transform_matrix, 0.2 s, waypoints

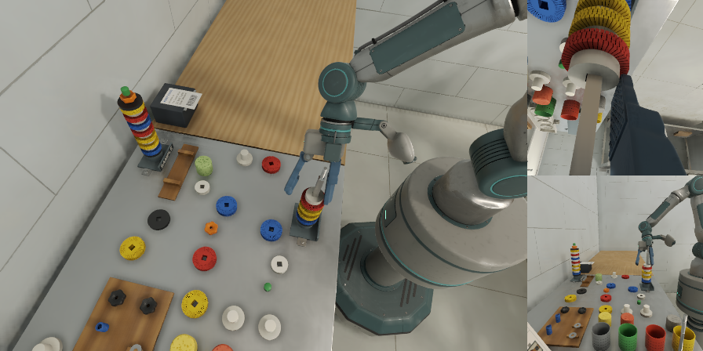R 377 238 158, -22 53 -82, -97 -24 10, 72. Camera 384 591 714, 21 -51 -83, -90 -44 4
matrix: 0.141 -0.965 -0.219 0.377 -0.811 -0.240 0.534 0.238 -0.568 0.102 -0.817 0.158; gripper: 0.072

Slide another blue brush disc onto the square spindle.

matrix: 0.143 -0.966 -0.217 0.378 -0.810 -0.240 0.535 0.235 -0.569 0.100 -0.816 0.160
